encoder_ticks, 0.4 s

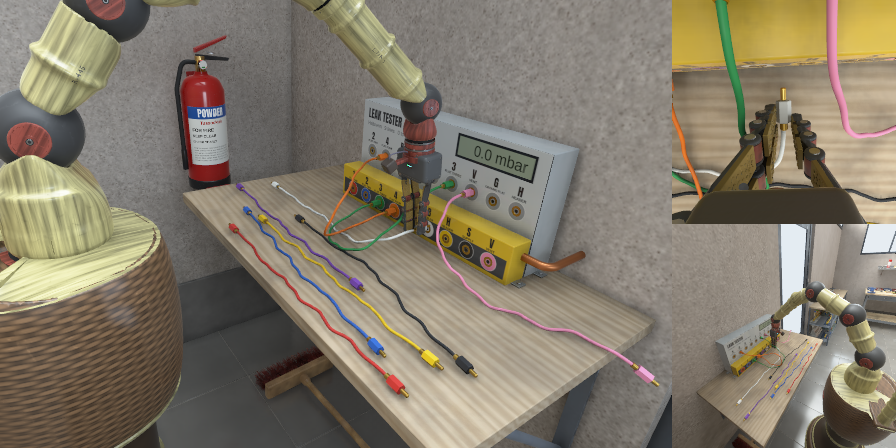R joints 27 34 23 75 2 41 -14, 662 -316 76, 11 -3 -99, -25 -97 0, 16. Torso joints 252. Base. Camera -184 -795 527, 69 58 -43, 66 -75 4
2358,2437,2314,2899,2073,2516,1888,16,252,0,0,2048

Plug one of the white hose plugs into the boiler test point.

2328,2473,2318,2874,2070,2497,1912,0,252,0,0,2048
